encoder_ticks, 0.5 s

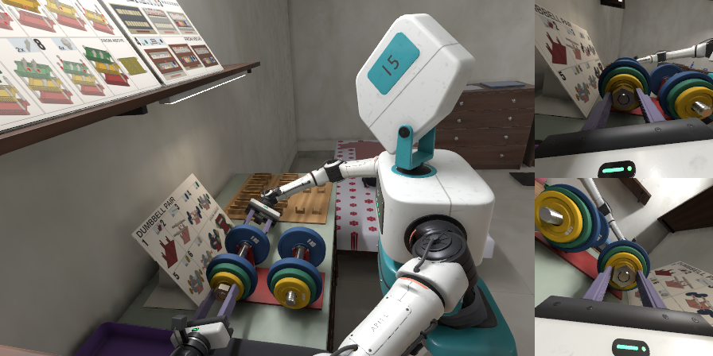R joints 66 41 -85 62 -4 71 -141, 545 -90 100, -1 100 0, 84 1 53, 57. L joints 67 50 -83 58 -9 79 -88, 544 190 101, 3 -100 -9, -95 -6 30, 57. Torso joints 267. Base. Camera 220 764 695, 26 -88 -40, -97 -24 -10
2803,2520,1085,2748,1997,2855,445,57,2814,2620,1109,2709,1940,2947,1048,57,267,0,0,2048

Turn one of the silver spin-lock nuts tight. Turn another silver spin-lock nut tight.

2850,2521,992,2753,2071,2847,896,35,2757,2615,1215,2718,1870,2948,591,35,267,0,0,2048
